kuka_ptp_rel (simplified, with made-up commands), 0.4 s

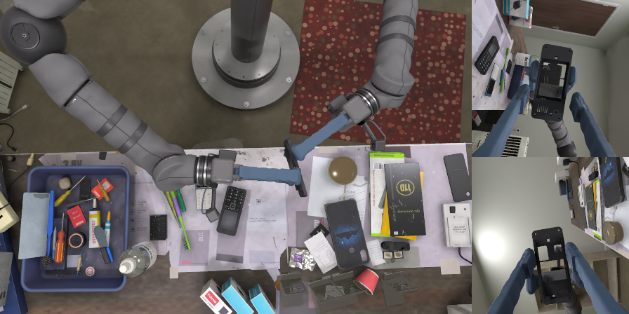R joints 62 60 -91 83 7 51 125, 620 -221 198, 47 88 0, 0 1 -100, 50. L joints 34 6 -42 78 115 -46 29, 582 -187 198, 21 -98 0, 0 0 100, 68. Camera 610 -348 901, -10 6 -99, 41 91 1

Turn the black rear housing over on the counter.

R: GRIP(40.9)
L: PTP_REL {A1 -0.25, A2 -0.23, A3 0.28, A4 -0.11, A5 0.19, A6 -0.12, A7 -0.84}
L: GRIP(27.9)
